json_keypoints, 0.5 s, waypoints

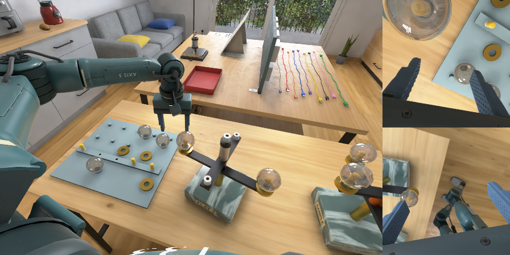R 330 -441 371, -1 -1 -100, -78 -62 1, 110. L 486 304 165, -1 0 -100, -43 90 0, 70. Base. Head 28 42. Camera 103 39 582, 66 35 -67, 47 -88 0
{"right": {"points": [331.5, -439.9, 490.7, 381.0, -400.3, 369.9, 279.0, -481.0, 371.6]}, "left": {"points": [486.3, 304.7, 284.5, 466.4, 344.6, 164.4, 504.9, 263.7, 164.6]}, "base": [0.0, 0.0, 0.000], "head": [0.487, 0.735]}

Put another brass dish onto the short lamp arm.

{"right": {"points": [331.5, -439.8, 490.8, 381.0, -400.3, 369.9, 279.0, -480.9, 371.7]}, "left": {"points": [431.9, 412.4, 195.2, 402.2, 446.7, 75.4, 459.4, 377.7, 75.0]}, "base": [0.2, 0.1, 0.000]}
